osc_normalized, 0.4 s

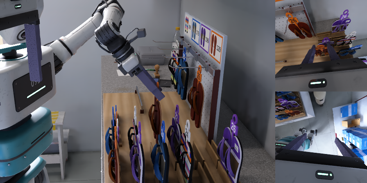R 312 -312 1344, 0 0 -100, 0 -100 0, 128. L 485 190 1166, 60 23 -77, 35 -94 0, 49. Base. Camera 702 -836 1572, -25 90 -36, 96 28 1

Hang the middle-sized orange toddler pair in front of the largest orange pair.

[0.000, 0.000, 0.000, 0.000, 0.000, 0.000, -1.00, -0.084, 0.555, 0.133, 0.006, 0.037, -0.005, 0.30, 0.000, 0.000, 0.000]
